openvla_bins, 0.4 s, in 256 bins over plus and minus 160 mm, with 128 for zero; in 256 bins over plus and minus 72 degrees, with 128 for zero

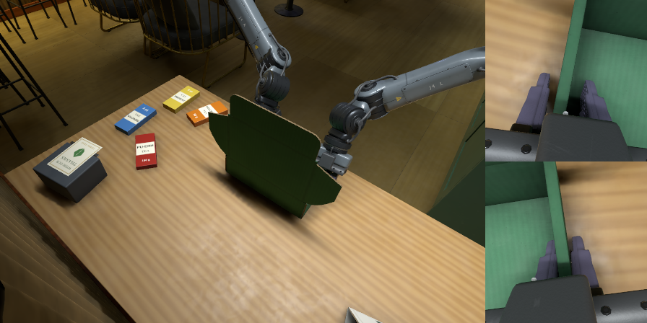R 0 -32 878, -41 84 36, -80 -52 29, 16. L 200 81 796, -30 91 30, -82 -41 41, 38. Base. Camera 678, 5 -64 -77

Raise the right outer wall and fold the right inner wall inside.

129 118 115 128 128 128 104 129 117 116 128 128 128 103 128 128 128
